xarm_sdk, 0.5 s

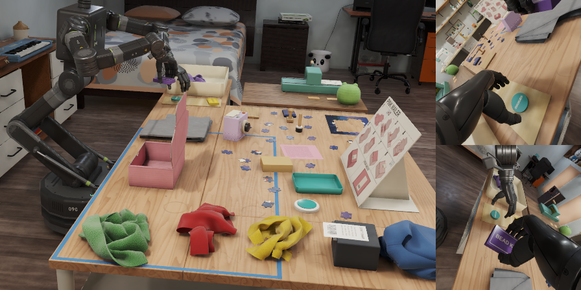R 470 -229 913, 2 7 -100, 34 94 7, 50, tips 15 14 124, 21 78 125, 4 78 125, -12 79 122, -28 90 109. L 497 -30 813, 6 -4 -100, -82 57 -7, 81, tips 15 1 124, 21 -95 126, 4 -95 125, -13 -96 121, -28 -96 106. Base. Camera 883 -2583 1523, -6 93 -37, 100 8 4
right.set_servo_cartesian([470.0, -228.8, 912.9, 175.9, 0.0, 160.0])
right.set_gripper_position(441)
right.move_thumb(15.0, 13.5, 124.5)
right.move_index(21.4, 78.2, 125.2)
right.move_middle(3.8, 78.5, 125.1)
right.move_ring(-12.4, 78.5, 121.8)
right.move_little(-27.8, 89.9, 109.0)
left.set_servo_cartesian([497.1, -30.2, 813.5, -176.0, 0.3, -125.0])
left.set_gripper_position(716)
left.move_thumb(14.8, 1.0, 124.3)
left.move_index(20.8, -94.8, 125.5)
left.move_middle(4.1, -94.9, 124.9)
left.move_ring(-12.9, -95.9, 121.5)
left.move_little(-27.8, -96.4, 106.0)
base.move(0.0, 0.0, 0.0)

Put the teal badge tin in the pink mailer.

right.set_servo_cartesian([470.0, -228.8, 913.0, 175.8, 0.0, 160.0])
right.set_gripper_position(311)
right.move_thumb(16.0, 36.5, 120.4)
right.move_index(21.1, 65.7, 123.2)
right.move_middle(4.0, 72.0, 123.9)
right.move_ring(-12.2, 75.4, 121.5)
right.move_little(-27.7, 90.0, 109.0)
left.set_servo_cartesian([497.0, -29.8, 768.4, -176.0, 0.3, -125.0])
left.set_gripper_position(645)
left.move_thumb(14.8, -2.3, 124.8)
left.move_index(20.7, -89.7, 125.5)
left.move_middle(4.1, -91.5, 125.4)
left.move_ring(-12.9, -91.9, 121.5)
left.move_little(-27.7, -93.4, 108.0)
base.move(-0.1, 0.1, 0.0)
